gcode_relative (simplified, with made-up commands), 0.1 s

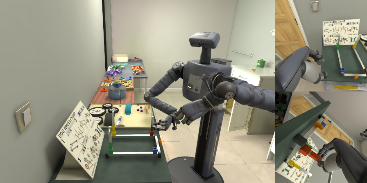R 455 11 903, 91 -42 -1, 42 91 -6, 8, tips 8 34 124, 22 58 126, 7 57 125, -10 43 56, -22 42 51. L 511 331 1126, -5 -50 -87, -100 9 0, 28, tips 15 -25 125, 24 -69 126, 6 -68 125, -10 -40 66, -21 -39 59. Base. Camera 1028 875 1523, -44 -83 -35, -89 46 1

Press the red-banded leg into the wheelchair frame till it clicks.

T1 G91 G1 X0.3 Y0.4 Z0.4 A0.0 B0.0 C0.0 S0.0
T1 M100 (index) -1.0 -0.8 -0.8
